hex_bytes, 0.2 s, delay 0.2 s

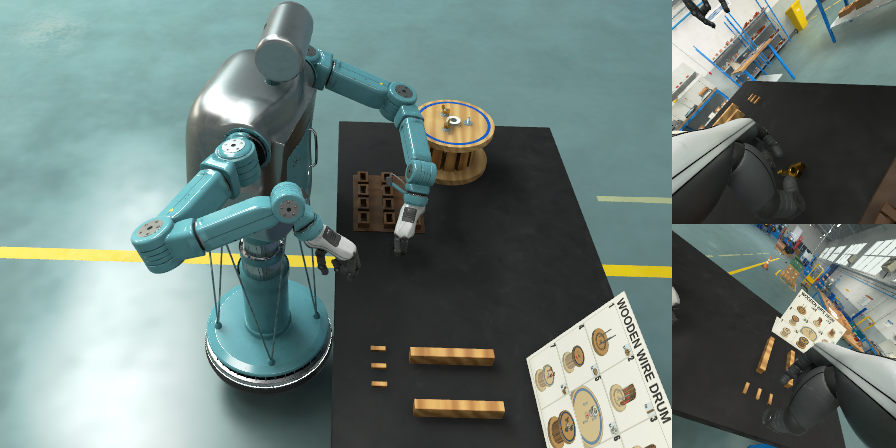R 29 1053 936, 1 100 0, 96 0 -28, 26, tips 16 18 124, 15 75 125, 6 43 74. L 213 1287 1240, 0 100 0, 28 0 96, 17, tips 17 -24 107, 17 -70 108, 6 -43 74. Base. Camera 2157, 2 69 72, 100 -2 0

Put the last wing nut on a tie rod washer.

800800800800800800BC98008008008008008008008008007FC7FA8488018017E7D13800800800800800800800800800800800800
